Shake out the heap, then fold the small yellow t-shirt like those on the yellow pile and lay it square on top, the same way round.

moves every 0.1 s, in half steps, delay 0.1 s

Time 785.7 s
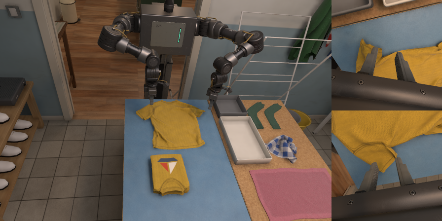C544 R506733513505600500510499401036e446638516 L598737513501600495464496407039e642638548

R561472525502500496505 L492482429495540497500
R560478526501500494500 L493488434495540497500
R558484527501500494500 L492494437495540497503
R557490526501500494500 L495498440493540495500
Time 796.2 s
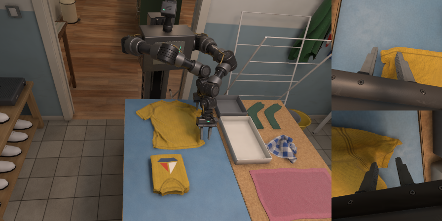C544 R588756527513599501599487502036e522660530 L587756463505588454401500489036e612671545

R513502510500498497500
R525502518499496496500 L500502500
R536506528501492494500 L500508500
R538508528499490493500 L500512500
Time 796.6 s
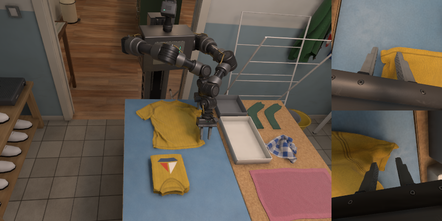C544 R591756529514599501599486504036e523661531 L587756463505588454401500489036e612671545

R530512522501490492500 L500516500
R520518515499492493500 L499520498500502500500
R507530505 L499528498
R501536502 L500532500
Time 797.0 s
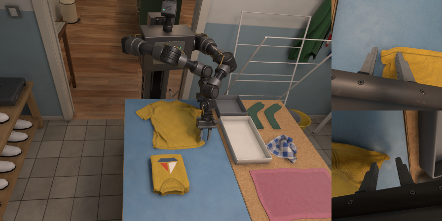C544 R597759533519598502598481510036e526664532 L587759463505588454401500490036e612673544

R500536500e502538490 L501530502
R501526502e500534490 L500522500
R500514500502500499500e499520493
Re497502497
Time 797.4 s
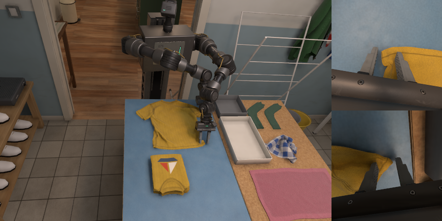C544 R597765533519598502598481510036e526670531 L587765463505588454401500490036e612677544

hold
hold
hold
R500502500 L500502500
L500504500
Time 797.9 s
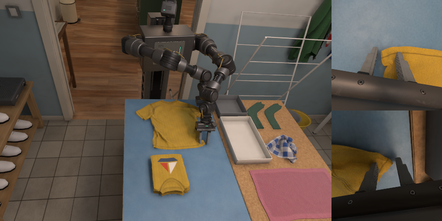C544 R597765533519598502598481510036e526670530 L587765463505588454401500490036e612677543

L500504497
R500504500 L500504497
L500504497
R500502500500500500495 L499504498500500500495
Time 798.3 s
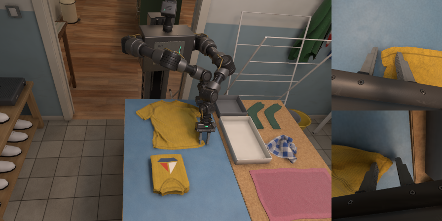C544 R597765533519598502598481510036e526670531 L587765462505588454401500490036e612678543

L500504497
R500504500
hold
L502504499
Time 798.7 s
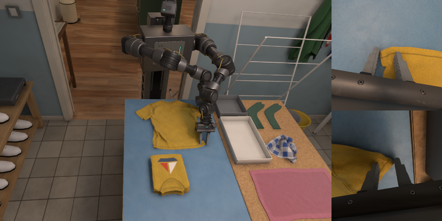C544 R597765533519598502598481510031e526670531 L587766462504588453401500490031e611678543

hold
R501504502500500500493 L502506499500500500495
hold
L503504500500500500497
hold
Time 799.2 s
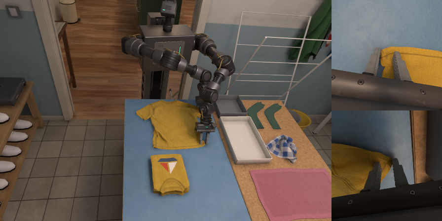C544 R596765533519598502598481510024e527670531 L587766462504588453401499490026e612678543

R502504499500500500496 L502506499502498499496
hold
R502502499502500499495 L500504500502500499495
hold
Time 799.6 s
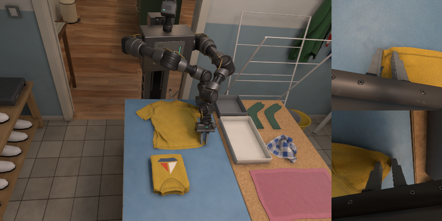C544 R597766533519598502598481510020e527671531 L587766462505588453401500489019e611678543

R503504500500500500495 L503506500500500500495
R501504502500500500500 L503506500
R501502502500500500497 L503506500499500498497
hold
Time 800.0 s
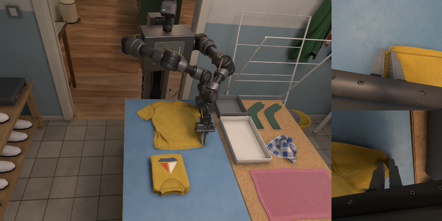C544 R597766533519598502598481510010e527671531 L587766462504588453401499490010e612678543

R502504499500500500495 L502506499502500499500
hold
L503506500
hold
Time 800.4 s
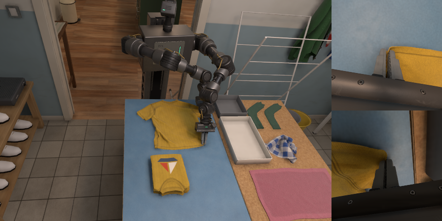C544 R597766533519598502598481510002e527671531 L587766462505588453401500490006e611678543

hold
hold
hold
hold
R502504499
hold
hold
hold
hold
hold
L502506499
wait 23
R500506500
hold
R502504499
hold
hold
R500504500
hold
hold
hold
hold
hold
hold
hold
hold
hold
hold
R499496498 L502500499
R496484498502500499500 L500494500
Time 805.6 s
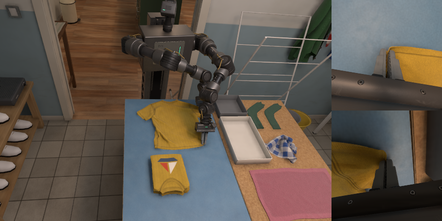C544 R597766533519598502598481510002e527671531 L587766462505588453401500490006e611678543

R492470499 L497486500
R486458499 L494478499500500500495
R480454501500498497500 L492474499
R477456501 L490474500
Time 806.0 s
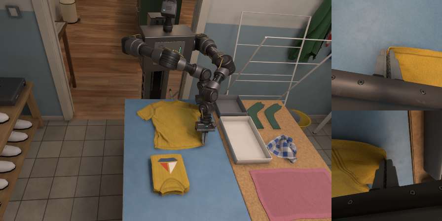C544 R595761533520598502597480510002e524667530 L586764462505588454401500490004e611677543

R476458499 L489476499
R475458497502500499500 L486478499
R470460498502500496500 L485478497
R466460499 L482478497
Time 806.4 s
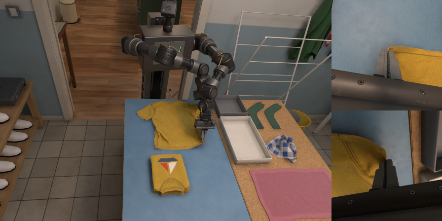C544 R591753533521598503597479511002e518661527 L584759462505588454401500490003e610674543

R463464499500500497500 L480478498
R462466498 L480482498
R462472498500500497500 L483484498
R462474498e455474485 L482488497499498498500
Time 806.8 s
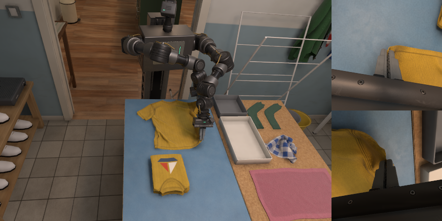C544 R584746533523597503597477511002e510655523 L581755461505588454401500490003e607672543

R459478497502500496500e453478484 L479490496
R456480497502500496500 L476492496
R453482497501500494500 L477490498500500497500
R452484498501500494500 L477492498499500496500
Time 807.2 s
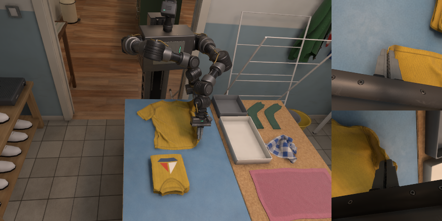C544 R576741532526597503596474510002e501651520 L577753461506588453401501489003e603671543

R452486498 L477492498
R453488497502500496500 L476494496499498498500
R453492497502500496500 L477496498499498498500
R453498497501500494500 L479500496497498497500
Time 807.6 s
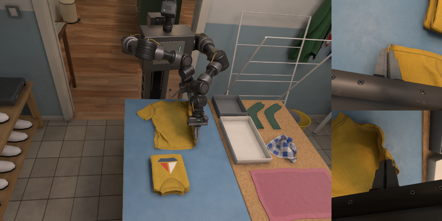C544 R567738532529596504595471510002e490649516 L572751460508588453401502488003e598670542

R452504495501500494500 L477504498
R453510497501500494500e447504486 L479506496499498496500
R453514497501500494500 L477508498
R455518498 L477510498499498496500
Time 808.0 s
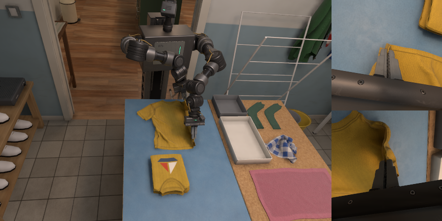C544 R558738531533594504594467510002e479650513 L568752459510587452401504487003e594671541

R455520495502500496500 L480512498499498496500
R456524497501500494500 L482514497499498496500
R458524496501500494500 L485514497499498496500
R460526499501500494500 L483514498499498496500
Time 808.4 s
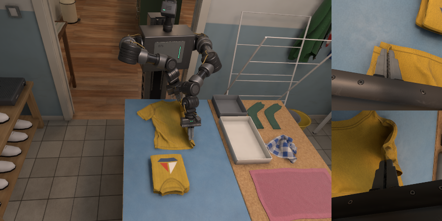C544 R549742530536593504593464510002e469653510 L564754459513587452401507486003e587674541

R462526498501500494500 L484514500499498496500
R462530498501500494500 L487514500497498497500e481524495
R463534496501500494500 L489514499497498497500e486528496
R467536498502500493500 L489514499499498496500e484524500
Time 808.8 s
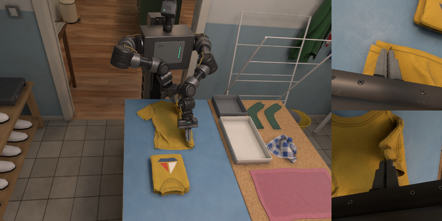C544 R541748530539592505591460510002e460659508 L561757459516586451402509484003e583677540

R470536498502500493500 L489516499499496496500e477524501
R472538497501500494500 L490516500499496496500e473522499
R475540497499500493500 L489518499499496496500e476526502
R479540499499500493500 L492516499501498494500e473526501
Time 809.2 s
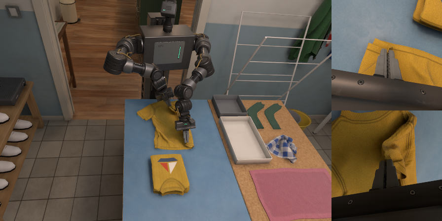C544 R535756529544590506589456509002e450669506 L559760458520585451402512482003e578683540

R483536501501500494500 L494516499501498494500e473526501
R487526500 L494510499e480516501
R493516501 Le490510500
hold
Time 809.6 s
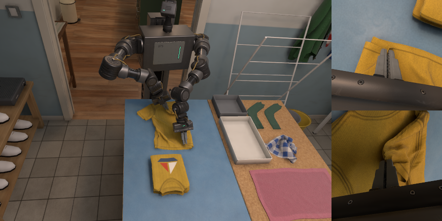C544 R532762529546588506588453509002e446675505 L558763458523584451403515481003e574686540

hold
hold
hold
hold
R498500501499500496500 L500500500502498499500
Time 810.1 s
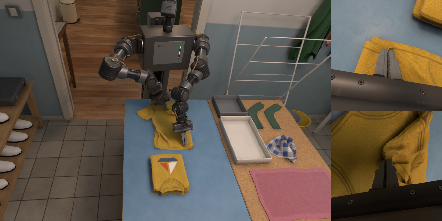C544 R531762529546588506588453509002e446675505 L558763458522584451403515481003e574686540

R497502500501500492500 L500502500500498497500
R493506501501500486500 L497504503500498497500
R490508500502500483500 L496502501499498496500
R490506500500500484500 L497502500
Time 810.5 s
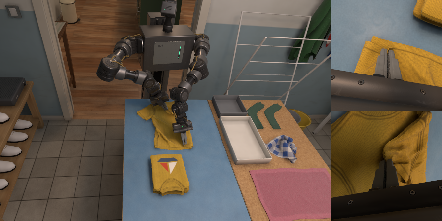C544 R531763529550586506586449509002e442678506 L558763458524584452403516480003e572687540

R493504501500500487500 L497502500500498497500
hold
hold
R500500500
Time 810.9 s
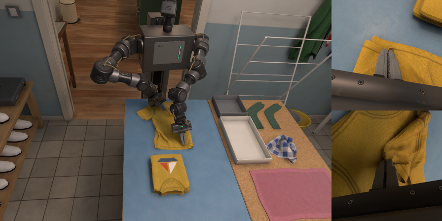C544 R529764529558582506581442509002e434684507 L557764458526584452404518479003e569688541

hold
hold
R500500500500500500516 L500500500500500500515
hold
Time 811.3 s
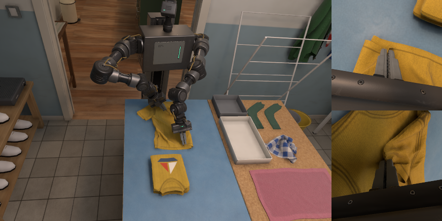C544 R529764529558582506581442509002e434684507 L557764458526584452404518479003e569688541

hold
hold
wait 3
R491488502499500506500 L498486504
R484474503499500508503e507454502 L498472507501502504503
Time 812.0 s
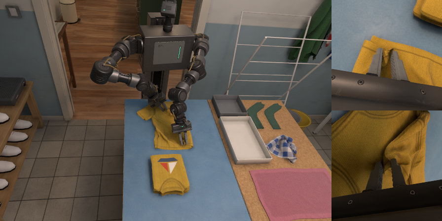C544 R529764529558581506581442509018e434684507 L557764458526584452404518479018e569689541

R473454501499500514500 L494452512501504507500
R465444498500502518506 L495442517502504509503
R460440492496502521500 L492438519505506509500
R457444486496502521500 L494442521508504509500
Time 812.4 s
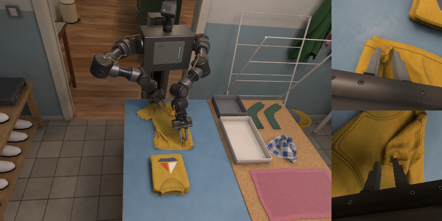C544 R525757529551586506586449509024e434673509 L556756460522585452403514481024e575681540

R458446480495500519500 L498446523509504508500
R459446474495500519504 L503450523512502508504
R461448468494500521500 L509450526512502508500
R461450462494500521500 L513452528512502508500
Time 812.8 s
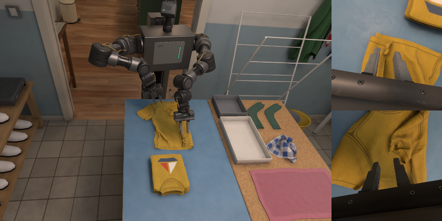C544 R516746525539592502591461510028e433659513 L556745464516589456402510484028e581673541

R462454456494500521500e497444525 L517452530512502508500e534450511
R462454451494502518504e497450525 L522454531513502507505e534444513
R460456445494502518500 L526456535513504507500e535444515
R461458439494500518500 L530460537513502507500e541448518
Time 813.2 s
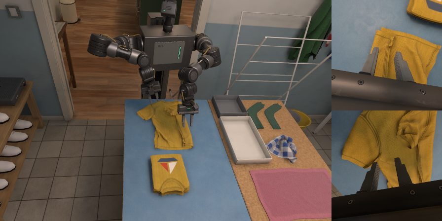C544 R508735516526597498596475511032e432646519 L559735471510593465401505486033e589661544

R461462433494500521500 L532464539512502508500e545450520
R466464430492500519503 L533466538511502507503e546452522
R469470437494502515500 L532472533511502507500e541464518
R478480454496500511500 L524480527508502504500
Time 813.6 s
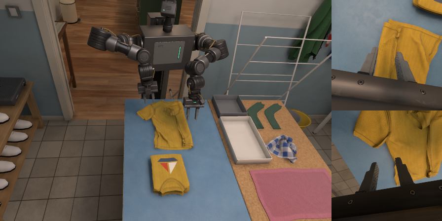C544 R501729504515599494598486511035e433642521 L564729477505595471401502488036e596654547

R486490473498500507500 L514490514
R496496488498500504500
R499500498 L500500500501500502500
hold
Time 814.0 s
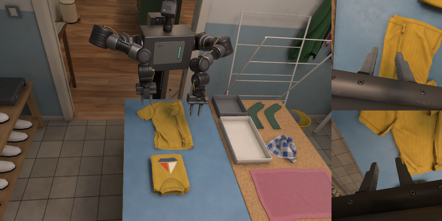C544 R498726498509599493599492511035e435640521 L568726480503596474401501489036e600651548

hold
B500500496
B500500484
B500500466
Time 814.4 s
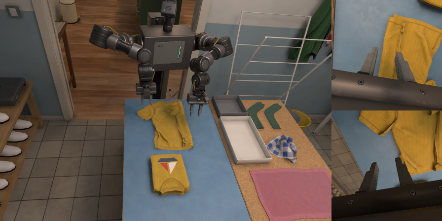C544 R498726498509599492599492511035e434640522 L567726480503597474401500489036e600651548

L496500501 B500500449
R493500501 L492500499 B500500437
B500500430
B500500429
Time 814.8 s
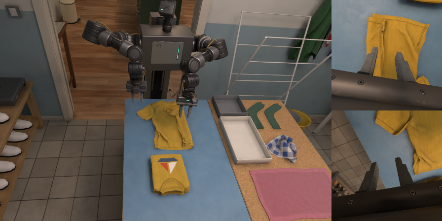C544 R481726502508599491600492498035e421640533 L548726475499597474400500502036e589651539

L501498502 B500500434
B500500445
B500500458
L504500499 B500500476
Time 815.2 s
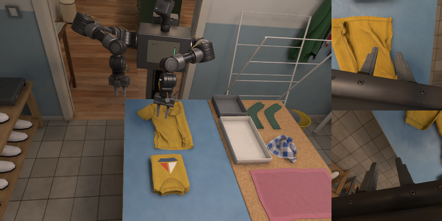C544 R457726512507599490598491480035e404640554 L517726473495597475402500521036e569651527

R504500499
R506500498 L507500499
hold
hold
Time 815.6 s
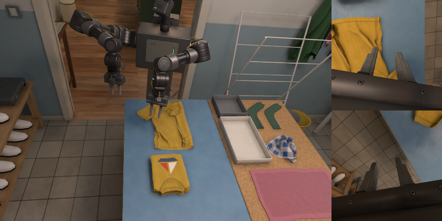C544 R452726514506599490597491475035e401640559 L511726473494597475403500525036e565651525

hold
hold
hold
R503498500
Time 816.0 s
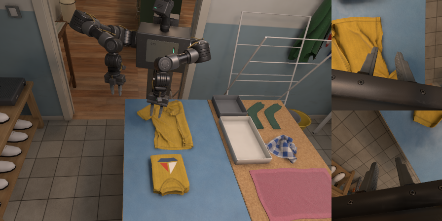C544 R452726514506599490597492476035e401640558 L511726473494597475403500525036e566651525

hold
hold
L500500500
R506504501500498500500 L500504497500498500500
R517512502501496502500 L502512490497496500500
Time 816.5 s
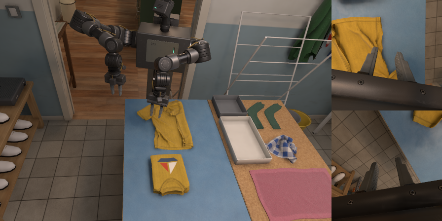C544 R452726514506599490597492476035e401640558 L511726473494597475403500525036e566651525

R529526504503492500500 L503526482494492499500
R542538504504486502500 L506538472490488500500
R553548505504484502500 L506548467488484502500
R558550505504482502500 L507550464488482502500
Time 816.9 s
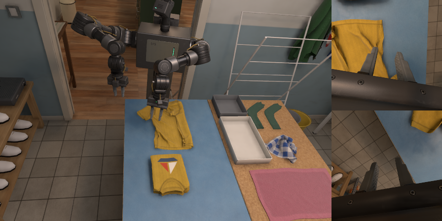C544 R457730515506599491598492480035e404641554 L512730470495596472402501520036e565654524

R558550507504482502500 L508550462488482502500
R558550507504482502500 L507550464488482502500
R558550507504482502503 L505550465487482500500
R556548506504482502500e557522462 L507550464487482500500
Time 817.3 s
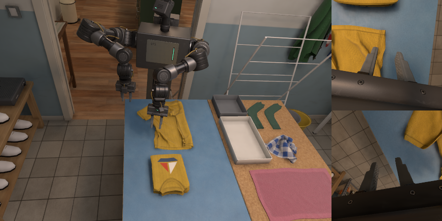C544 R468740516505600495600495492035e414646545 L513740463498593464400501508036e563662522

R558550507504482502500 L508550462487482500500
R558550507504482502500 L507550464488484502500
R552546507504484502500 L505544468490486500500
R542536504503488500500 L505536475493488501500
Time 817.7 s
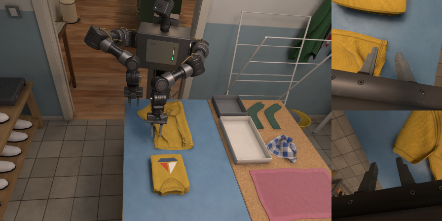C544 R479750517504600499600496504038e425651538 L514750456502590457400501496036e559670521

R527524504501492502500 L505524483493492501500
R513510503500496500500 L502510493496496501500
hold
L500498500
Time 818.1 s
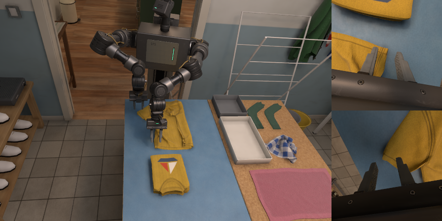C544 R485755518503600500599497511038e432655534 L515756452505588453400500490036e557675520

R500500500
hold
R500506500 L500506500
R500512500 L500512500502498499500
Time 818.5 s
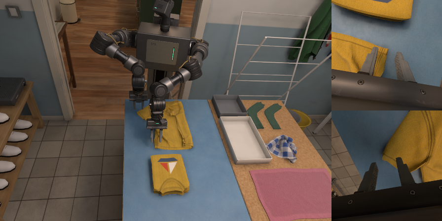C544 R485755518503600500599497510038e432655534 L515755452505588453401500490036e557675520

R498524501 L502522499500498497500
R498530501 L500528497
R498536501500500497500 L500532497500498497500
R501534502 L500532497
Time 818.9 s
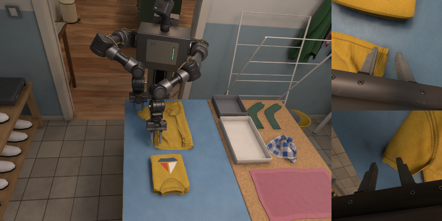C544 R485759518503600500599497510038e432658533 L515759452506588453401501489036e556678520

R501528502 L499526498
R501522502 L502520499499500498500
L500510500
R500506500
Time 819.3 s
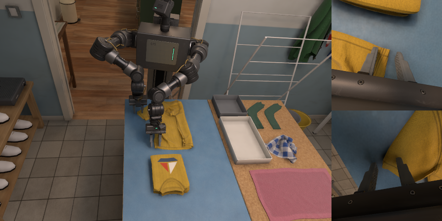C544 R485765518505600500599495510038e432663532 L515764451507588454401502488036e553682521

L500500500
hold
R500498500
hold
